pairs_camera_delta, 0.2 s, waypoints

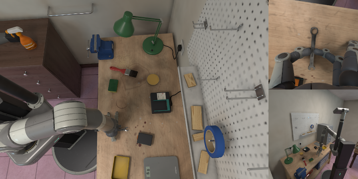R -140 283 1262, 4 33 94, -11 -94 33, 6, tips 0 -17 157, 30 118 163, 0 12 159, -30 118 162. Camera 1281, -4 -34 -94

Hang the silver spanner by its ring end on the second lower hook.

position x=-1 y=-2 z=-7 rotation rx=-0.4 ry=+0.1 rz=+0.0 grip=-6 thumb thumb_x=+0 thumb_y=+3 thumb_z=-1 index index_x=+0 index_y=+2 index_z=-3 middle middle_x=+0 middle_y=-4 middle_z=-1 ring ring_x=+0 ring_y=-1 ring_z=+1
